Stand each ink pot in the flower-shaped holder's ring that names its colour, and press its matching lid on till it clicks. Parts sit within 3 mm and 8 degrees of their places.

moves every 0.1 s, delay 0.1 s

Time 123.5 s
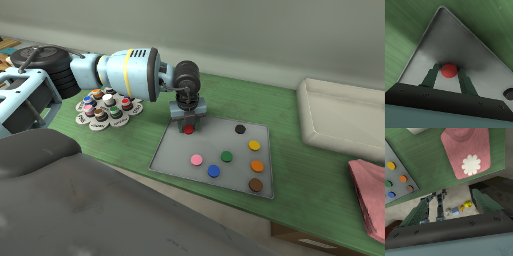C552 R600560264500600500591500458110e634521197 L496615338499600500598501520047e421548327 E525552

hold
L500500500500500500483
hold
hold
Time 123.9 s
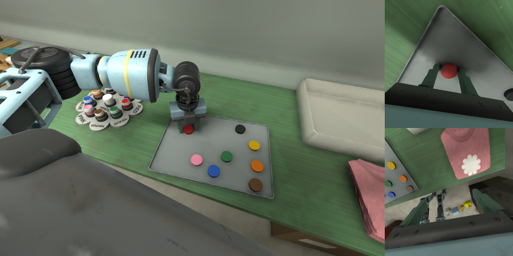C552 R600560264500600500591500458110e634521197 L496615338499600500598501520047e421548327 E525552

hold
hold
L500495500500500500493
L499489500500500500504
L494483503
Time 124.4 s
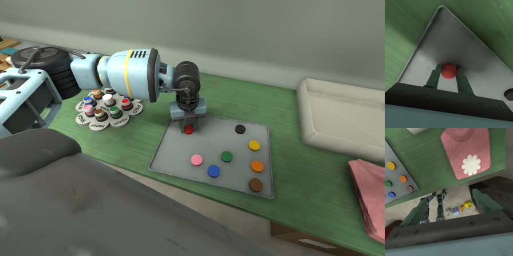C552 R600560264500600500591500458110e634521197 L496614338499600500598501520036e421548327 E525552

L487482506
L475485512
L464490517
L457493520
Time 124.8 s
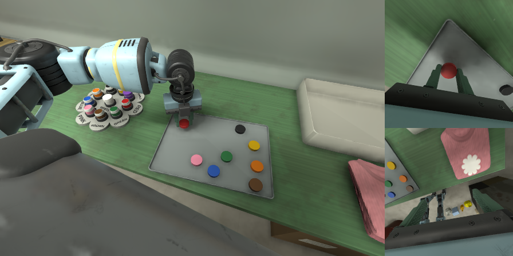C552 R600560264500600500591500458110e634521197 L490607340499600500598501520036e415545326 E525552

L455493520
L455493520
L456493521e471494485
L456493521e473493485
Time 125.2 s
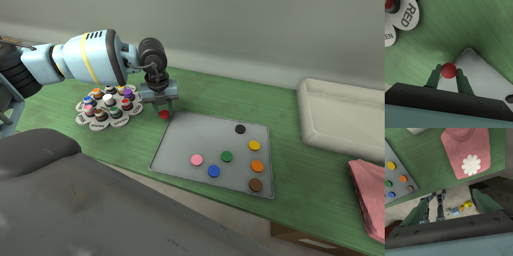C552 R600560264500600500591500458110e634521197 L471604349499600500598501520036e400544320 E525552

L456493521e474495484
L455495520e479498486
L456493521
L458496519
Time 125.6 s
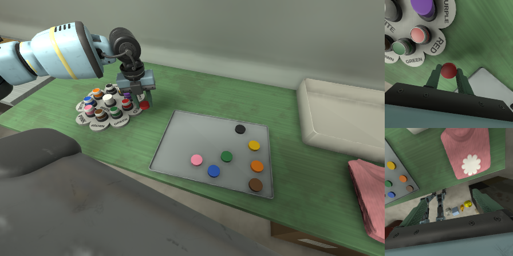C552 R600561265500600500591500458110e634521197 L452602358499600500598501520036e389542314 E525552

L462498517
L470501514
L478504511
L486505507
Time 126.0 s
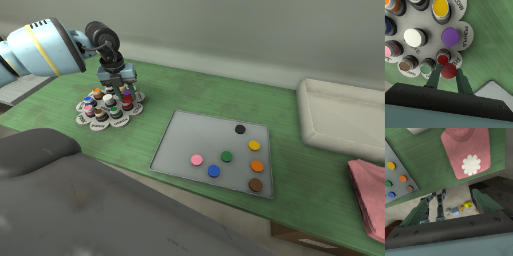C552 R600561265500600500591500458110e634521197 L436601365499600500598501520036e384542309 E525552

L492504504
hold
hold
hold
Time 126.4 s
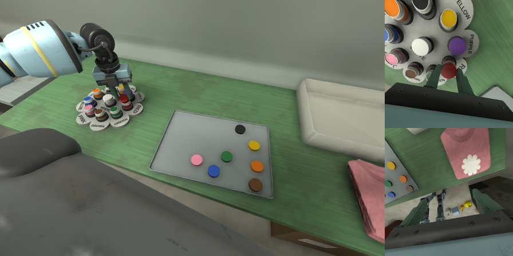C552 R600561265500600500591500458110e634521197 L432602367499600500598501520036e383542308 E525552

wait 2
L500502500
L501505499
L501508499
L500509500
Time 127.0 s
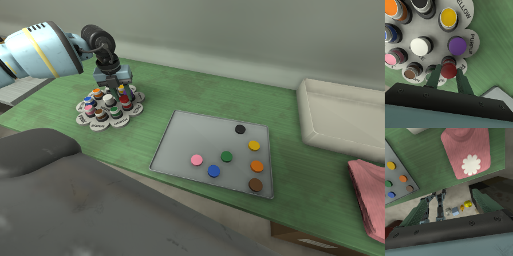C552 R600561265500600500591500458110e634521197 L432604367499600500598501520036e383543308 E525552

L499510500
L500511500
L500511500
L500515500
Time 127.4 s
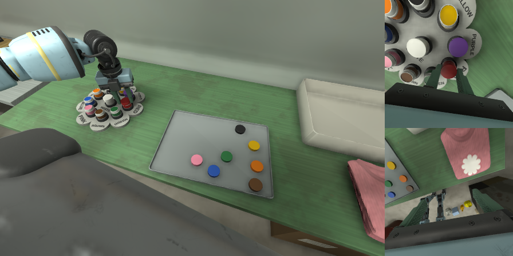C552 R600561265500600500591500458110e634521198 L432607367499600500598501520036e383544309 E525552

L500517500
L500519499
L500520499
L500519499
L500514499
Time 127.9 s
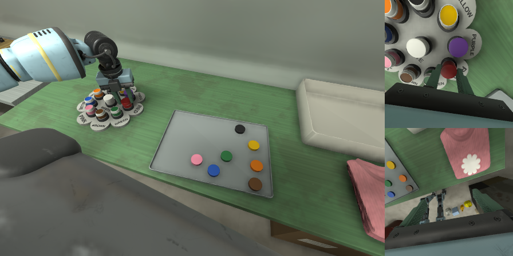C552 R600561265500600500591500458110e634521198 L432607368499600501598501520036e383544310 E525552

L500508499
L500502499
L500497500
L500495500
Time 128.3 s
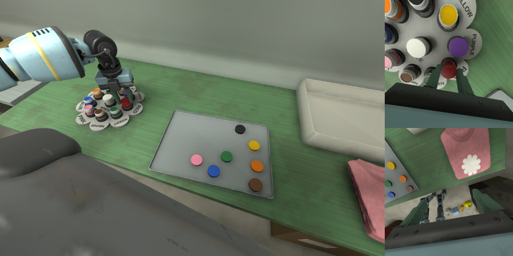C552 R600561264500600500591500458110e634521197 L432607366499600500598501520036e383544308 E525552

L500495500
hold
L500499500
hold
hold
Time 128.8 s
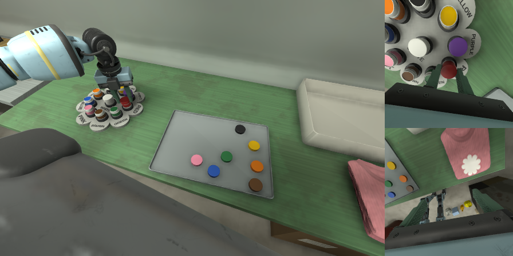C552 R600561265500600500591500458110e634521197 L432605366499600500598501520036e383544308 E525552

L500502500
L500504500
L500504500
L500503500500500500511
hold
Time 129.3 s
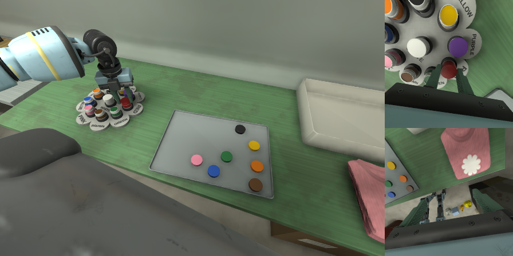C552 R600561265500600500591500458110e634521197 L432606367499600500598501520036e383544308 E525552

hold
hold
hold
hold
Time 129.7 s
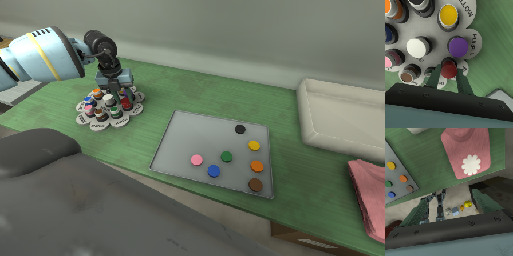C552 R600561265500600500591500458110e634521197 L432607367499600500598501520036e383544308 E525552

L500500500
L501495500
L502489498
L508484493e499492499
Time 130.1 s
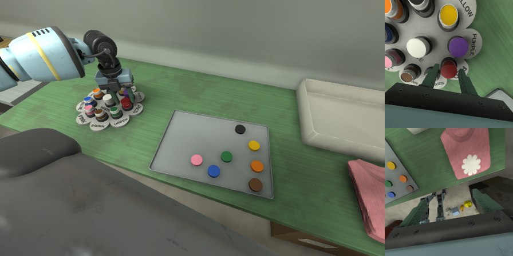C552 R600561265500600500591500458110e634521197 L432606367499600500598501520047e383544308 E525552

L515484487
L526491478
L535501470
L540504466
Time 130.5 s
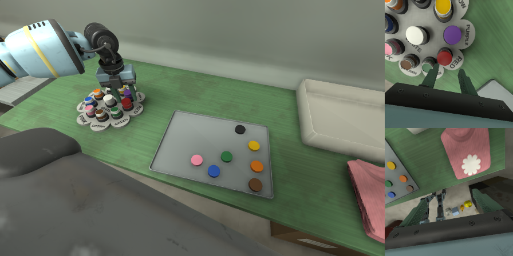C552 R600561265500600500591500458110e634521197 L439601361499600500598501520047e383542309 E525552

L542505464
L543505462e516500513
L543505463
L543504463
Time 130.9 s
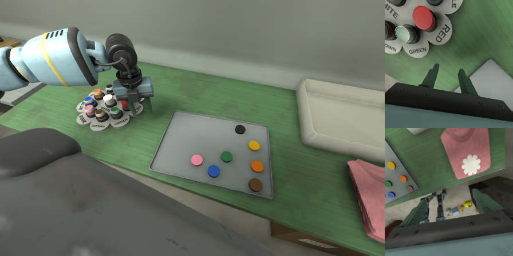C552 R600561265500600500591500458110e634521197 L456602346499600500598501520047e388542313 E525552

L543504464
L543506464
L543505464e536502518
L543505463e540502517
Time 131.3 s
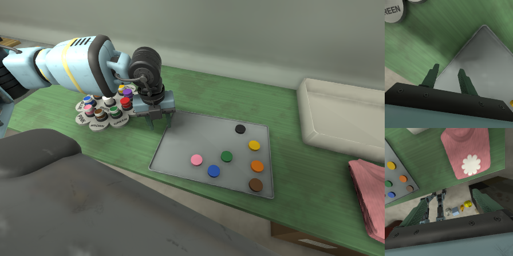C552 R600560264500600500591500458110e634521197 L475604330499600500598501520047e399543320 E525552

L543505464e544503516
L539506466
L535506470
L528507476
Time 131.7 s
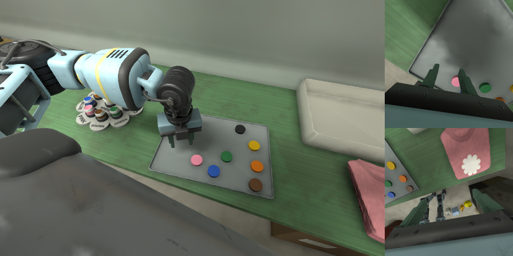C552 R600561264500600500591500458110e634521197 L493606315499600500598501520047e418545327 E525552

L521509482
L513508489
L507505494
hold
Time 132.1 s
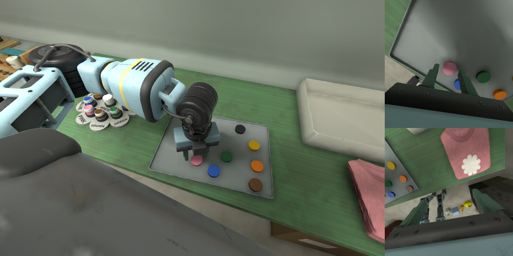C552 R600561264500600500591500458110e634521197 L502610307499600500598501520047e429548329 E525552

hold
hold
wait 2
L500504500
L500507500
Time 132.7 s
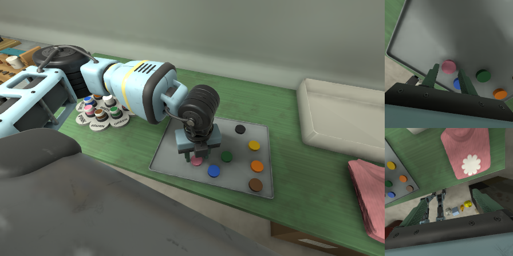C552 R600561264500600500591500458110e634521197 L503610307499600500598501520047e430549329 E525552

L500510500
L500510500
L500508500
L500504500
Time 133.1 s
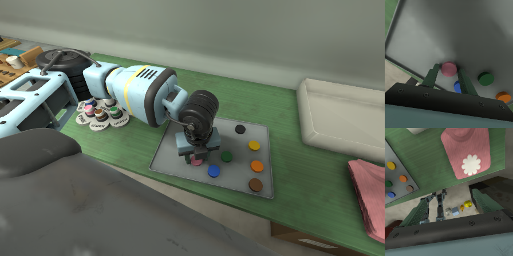C552 R600561264500600500591500458110e634521197 L503614307499600500598501520047e430551329 E525552

L500502500500499500500
hold
L500500500500500500484
hold
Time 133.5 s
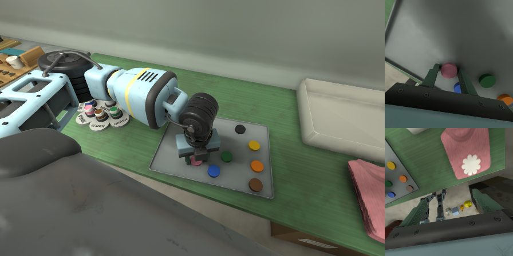C552 R600561264500600500591500458110e634521197 L503615307499600500598501521047e430551329 E525552

hold
hold
L500497500
L500491500500500500492
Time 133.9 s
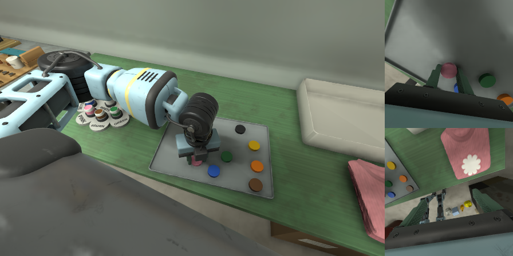C552 R600561264500600500591500458110e634521197 L503615307499600500598501520037e430551329 E525552

L495486503
L488482507
L476484512e472487497
L464490517e459489493
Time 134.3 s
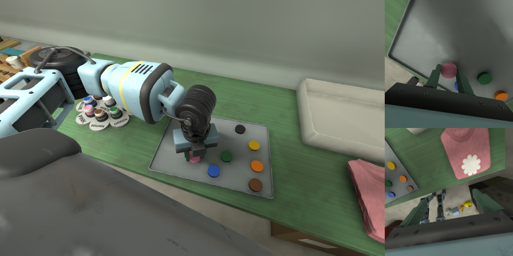C552 R600561264500600500591500458110e634521197 L501611307499600500598501520036e427548329 E525552

L455494521500499500500e449491488
L451496524
L450496525
L450496525500499501500
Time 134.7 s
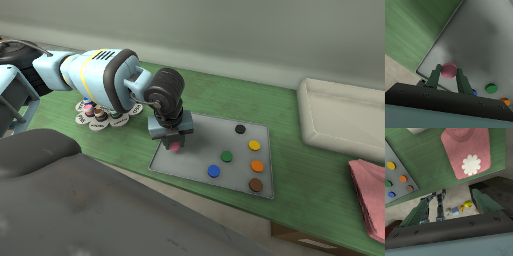C552 R600560264500600500591500458110e634521197 L483606316500600500598500521036e407544323 E525552

L449496525
L450495525
L450495525500499500500
L450496525
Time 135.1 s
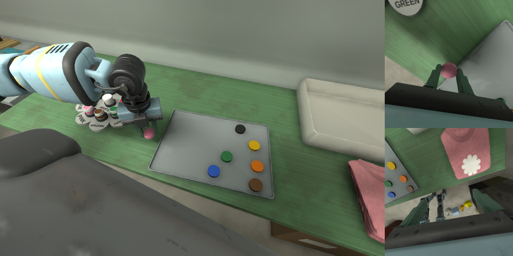C552 R600560264500600500591500458110e634521197 L461604327499600500598501522036e387543312 E525552

L450496525
L450495524
L450495525500499501500
L450496525
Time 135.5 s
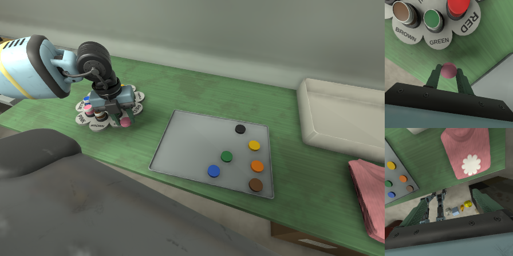C552 R600560264500600500591500458110e634521197 L440602337500600500597500523036e373542299 E525552

L450496525500499500500
L450496525
L452496524
L456498522501499501500
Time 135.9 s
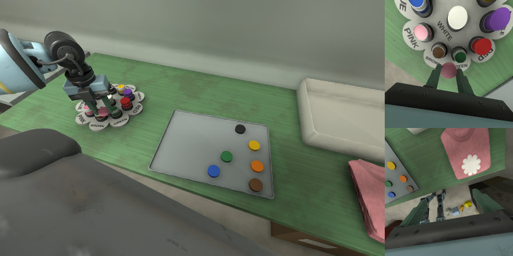C552 R600560264500600500591500458110e634521197 L418600348500600499597500524036e367541290 E525552

L462501518
L470504515
L480505511
L489504506
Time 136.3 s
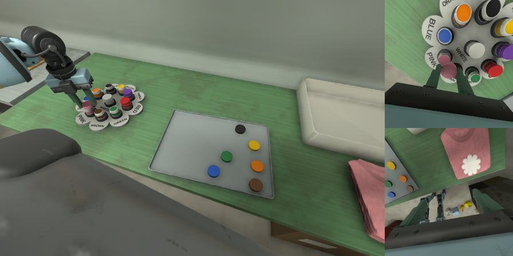C552 R600560264500600500591500458110e634521197 L401600355499600500597501525036e366541288 E525552

L495502503
L498501501500499500500
hold
hold
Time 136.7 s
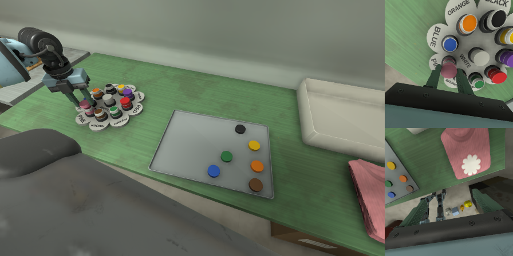C552 R600560264500600500591500458110e634521197 L398601357499600500597501525036e366541288 E525552

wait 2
L500502500
L501505500
L501508500
L500509500
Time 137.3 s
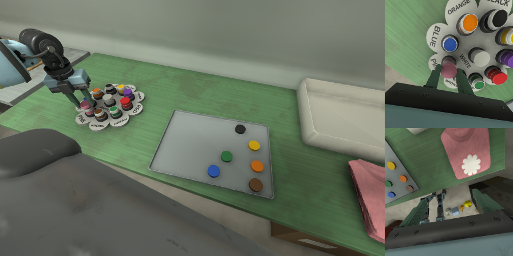C552 R600560264500600500591500458110e634521197 L398603357499600500597501526036e366541288 E525552

L500510500
L500511500
L500512500
L500515500
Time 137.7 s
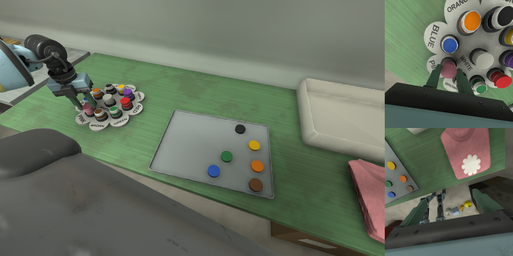C552 R600560264500600500591500458110e634521197 L398606357499600500597501526036e366542288 E525552

L500517500
L500519500
L500520500
L500519500
L500514500
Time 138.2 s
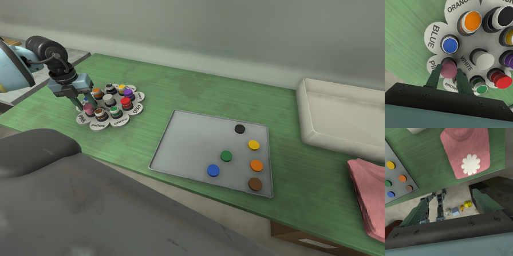C552 R600560265500600500591500458110e634521198 L398606358499600501597501526036e366542289 E525552

L500508500
L500502500
L500497500
L500495500
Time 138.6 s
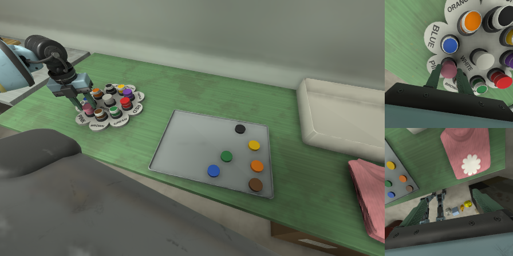C552 R600560264500600500591500458110e634521197 L398606357499600500597501526036e366542288 E525552

L500495500
hold
L500499500
hold
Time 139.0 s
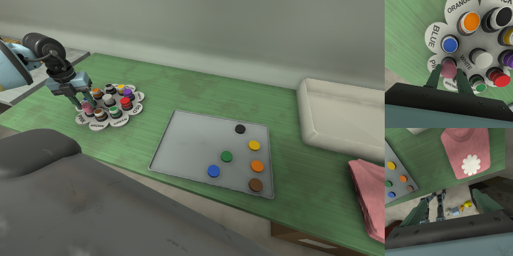C552 R600560264500600500591500458110e634521197 L398605357499600500597501526036e366542288 E525552

hold
L500502500
L500504500
L500505500
L500503500500500500511
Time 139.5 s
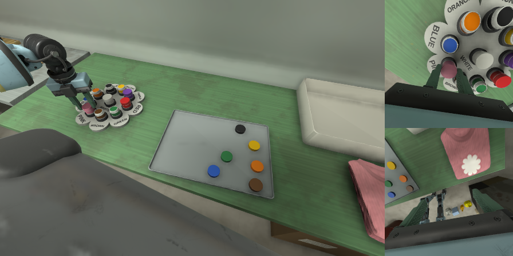C552 R600560264500600500591500458110e634521197 L398606357499600500597501526036e366542288 E525552

hold
hold
L500501500
L500500500
L500495500
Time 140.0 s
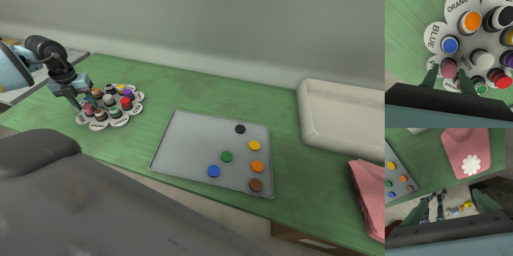C552 R600560264500600500591500458110e634521197 L398606357499600500597501526047e366542288 E525552

L502489499
L508484496
L515484492
L527490486
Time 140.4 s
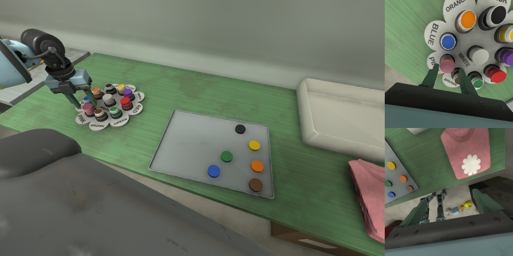C552 R600560264500600500591500458110e634521197 L400602356499600500597501526047e366541288 E525552

L538498480
L545502477
L546503476
L547504475
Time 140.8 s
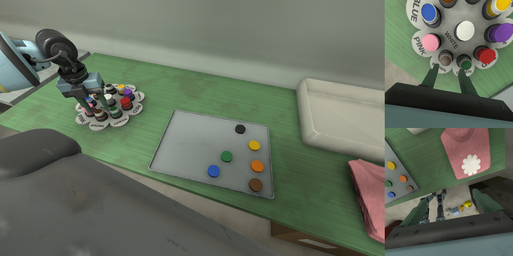C552 R600560264500600500591500458110e634521197 L417600348499600500597501526047e367541289 E525552

L547504475
L547503476
L547503476e518502523
L547504476e521500525
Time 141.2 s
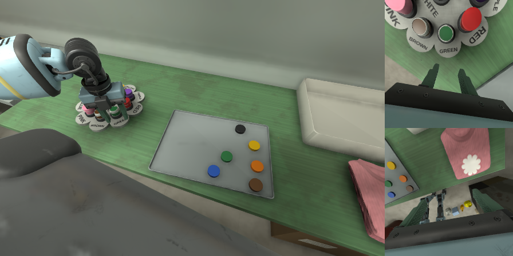C552 R600560264500600500591500458110e634521197 L437601337499600500597501526047e371543296 E525552

L547503476e524504526
L547503476e529506528
L547503475
L547503476
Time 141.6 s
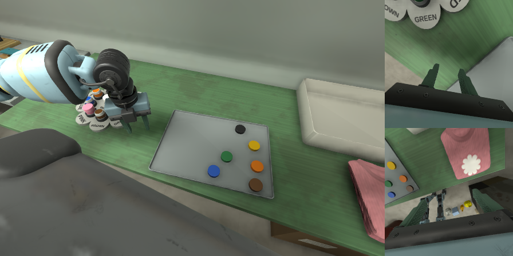C552 R600560264500600500591500458110e634521197 L457603327499600500597501526047e382545307 E525552

L547503476
L547503476
L547503476e547505524
L547503475e551503522
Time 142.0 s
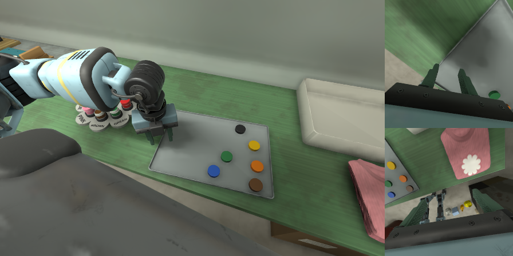C552 R600560264500600500591500458110e634521197 L478604317499600500597501526047e399548319 E525552

L547503476
L547503476
L546503476
L543504478
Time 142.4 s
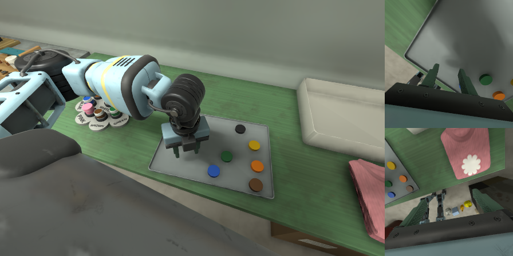C552 R600560264500600500591500458110e634521197 L498605307499600500597501526047e421550327 E525552

L539506480
L531507484
L522508488
L514507493
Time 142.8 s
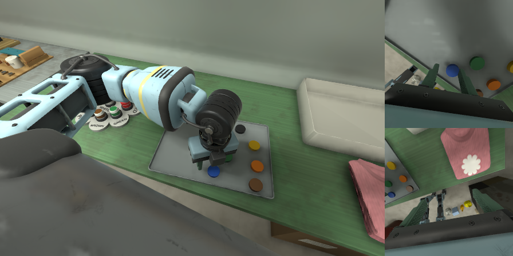C552 R600560264500600500591500458110e634521197 L513608299499600500597501526047e441553329 E525552

L507504496
L503502498
hold
hold
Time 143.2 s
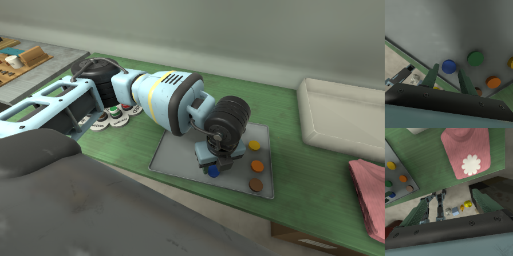C552 R600560264500600500591500458110e634521197 L516609297499600500597501526047e446555328 E525552

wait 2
L500503500
L500508500
L500511500
L500511500
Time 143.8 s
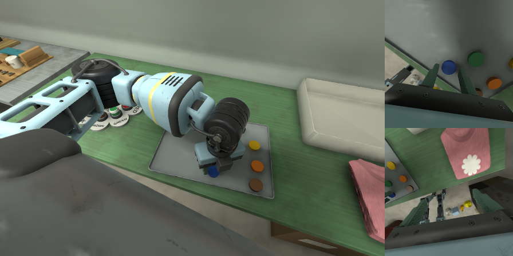C552 R600560264500600500591500458110e634521197 L516611298500600500597500526047e446556328 E525552

L500508500
L500504500
hold
hold
